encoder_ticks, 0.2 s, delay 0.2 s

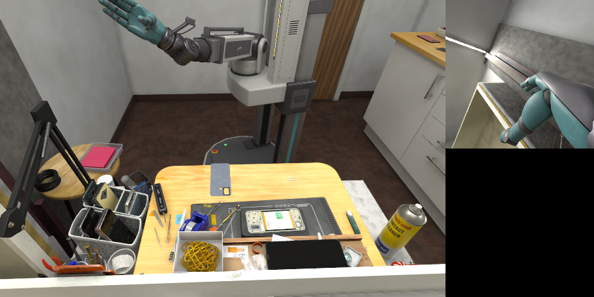R joints -46 103 47 38 37 32, 553 452 551, 45 76 47, 62 -64 45, 93, tips 15 -10 122, 21 103 119, 4 105 123, -13 105 119, -28 102 98. Torso joints 557. Camera 505 1200 683, -20 -74 -64, -96 27 0
1523,3221,47,2480,2473,2417,93,15,-10,122,21,103,119,4,105,123,-13,105,119,-28,102,98,557

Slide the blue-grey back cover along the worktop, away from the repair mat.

1512,3227,30,2216,2062,2644,93,15,-10,122,21,103,119,4,105,123,-13,105,119,-28,101,98,556
